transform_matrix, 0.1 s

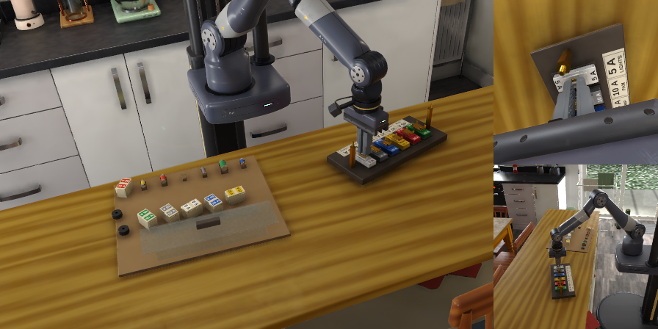R 556 215 61, 1 0 -100, -96 -27 -1, 6. Base. Camera 1523 -341 823, -79 20 -58, 30 95 -9
matrix: 0.270 -0.963 0.011 0.556 -0.963 -0.270 -0.002 0.215 0.005 -0.010 -1.000 0.061; gripper: 0.006
base: 0.000 0.000 0.000

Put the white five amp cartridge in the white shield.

matrix: 0.270 -0.963 0.001 0.555 -0.963 -0.270 -0.006 0.215 0.006 0.000 -1.000 0.062; gripper: 0.008
